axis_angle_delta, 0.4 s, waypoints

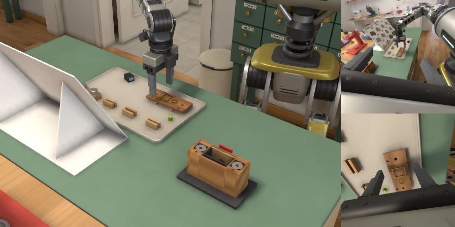R 314 -365 57, 0 0 -100, -95 31 0, 70. L 268 106 363, 9 -96 -26, -92 1 -38, 110. Base. Camera 1365 30 734, -78 -27 -57, -33 94 0

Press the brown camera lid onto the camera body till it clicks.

right position: 0.1 -0.1 -1.9; rotation: -0.38 -0.07 0.92 0.1
left position: 0.0 0.0 0.0
base: 0.0 0.0 0.0
